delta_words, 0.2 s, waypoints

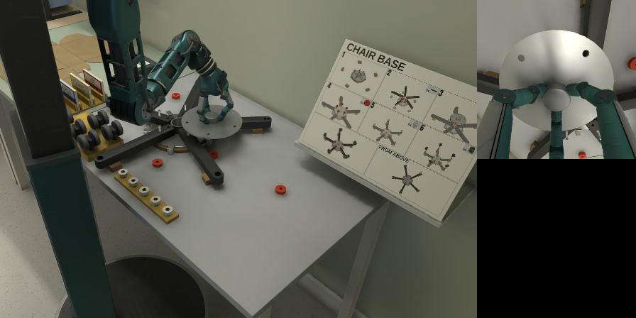R -55 752 1177, 1 100 -1, -100 1 6, 36, tips 0 -27 152, 22 13 152, -23 13 152. Base. Camera 1640, 2 61 79, 100 -4 0

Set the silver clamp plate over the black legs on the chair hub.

R left 33 up 2 away 15 tipaway 1 ccw 10 close 15t500527487i470481480m530483481 B500500500
